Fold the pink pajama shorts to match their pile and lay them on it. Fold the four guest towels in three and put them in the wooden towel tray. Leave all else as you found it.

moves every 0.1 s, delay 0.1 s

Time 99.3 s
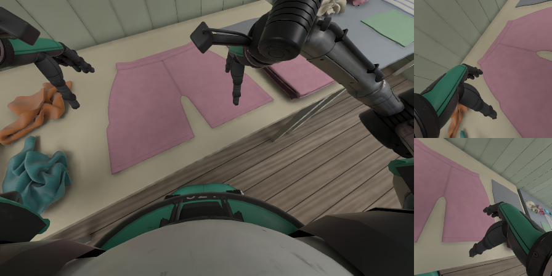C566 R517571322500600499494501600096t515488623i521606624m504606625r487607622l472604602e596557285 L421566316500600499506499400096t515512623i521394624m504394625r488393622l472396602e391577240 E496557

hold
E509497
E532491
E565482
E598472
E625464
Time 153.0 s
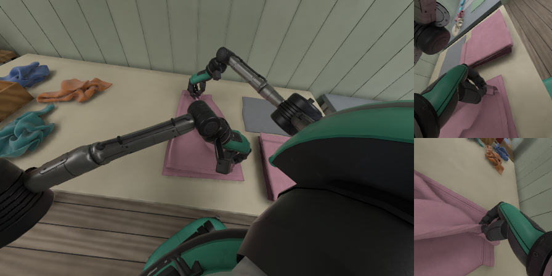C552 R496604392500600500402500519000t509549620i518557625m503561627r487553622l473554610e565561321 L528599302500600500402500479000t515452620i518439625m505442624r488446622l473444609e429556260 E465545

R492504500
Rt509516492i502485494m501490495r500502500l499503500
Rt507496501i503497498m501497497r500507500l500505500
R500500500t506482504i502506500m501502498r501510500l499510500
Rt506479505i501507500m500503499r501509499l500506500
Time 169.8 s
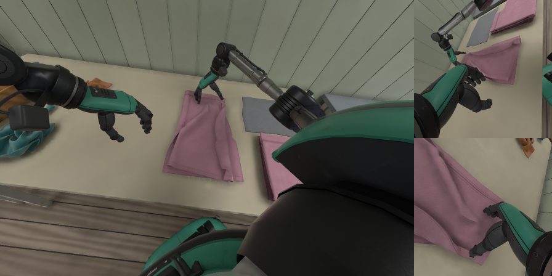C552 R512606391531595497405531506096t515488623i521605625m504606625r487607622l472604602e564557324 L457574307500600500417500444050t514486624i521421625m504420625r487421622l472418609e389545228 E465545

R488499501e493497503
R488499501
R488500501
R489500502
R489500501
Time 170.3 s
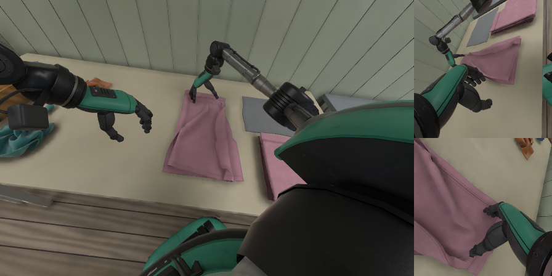C552 R506606392531595497405531506096t515488623i521605625m504606625r487606622l472604602e559556325 L457574307500600500417500444050t514486624i521421625m504420625r487421622l472418609e389545228 E465545

R491499501m500501500
R493498501
R497493499
R500487498
R502479497
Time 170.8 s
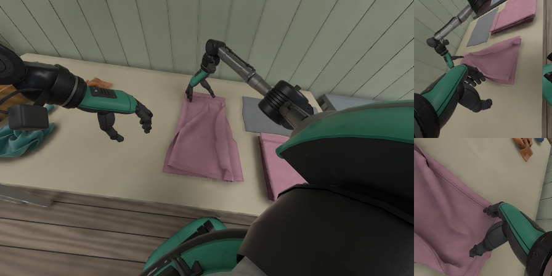C552 R502604392531595497405531506096t515488623i521605625m504606625r487606622l472604602e555556326 L457574307500600500417500444050t514486624i521421625m504420625r487421622l472418609e389545228 E465545

R502474496
R501477495
R501484497
R501492498
hold
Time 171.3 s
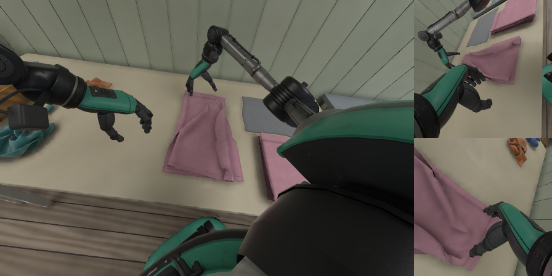C552 R503594391531595498405531506096t515488623i521605625m504606625r487606622l472604602e558553326 L457574307500600500417500444050t514486624i521421625m504420625r487421622l472418609e389545228 E465545

hold
hold
R499499500
hold
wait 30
R504503500
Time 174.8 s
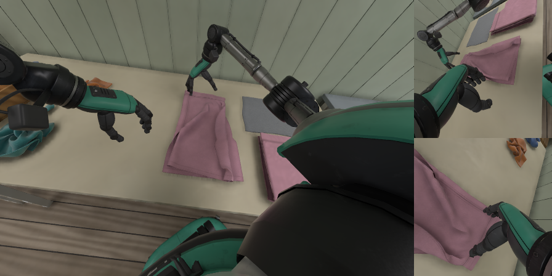C552 R503594391531595497405531506096t515488623i521605625m504606625r487606622l472604602e558553326 L457574307500600500417500444050t514486624i521421625m504420625r487421622l472418609e389545228 E465545

R508506501
R512510501500500501500
R514513501500500502500
R516514502501500502500
R516514502501500502500
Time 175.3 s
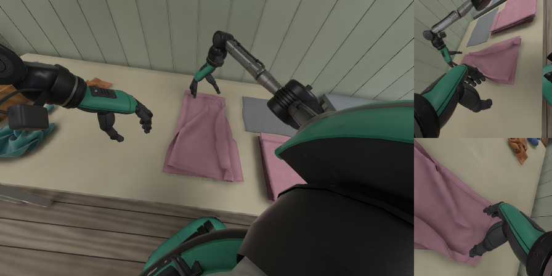C552 R508599391529596498405529506096t515488623i521605625m504606625r487606622l472604602e561554325 L457574307500600500417500444050t514486624i521421625m504420625r487421622l472418609e389545228 E465545

R515514502500500502500
R515514501500500502500
R512511501
R509507501
R504503500
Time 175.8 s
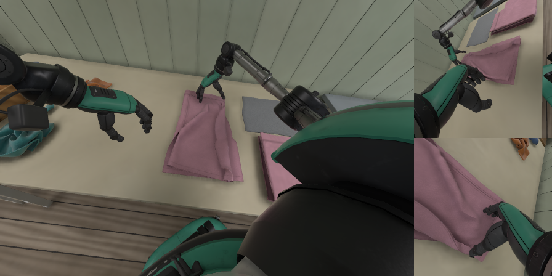C552 R515605392526596498404526506096t515488623i521605625m504606625r487606622l472604602e567557323 L457574307500600500417500444050t514486624i521421625m504420625r487421622l472418609e389545228 E465545

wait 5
R500500500
hold
hold
R500500500
hold
R501500500
R501501500
hold
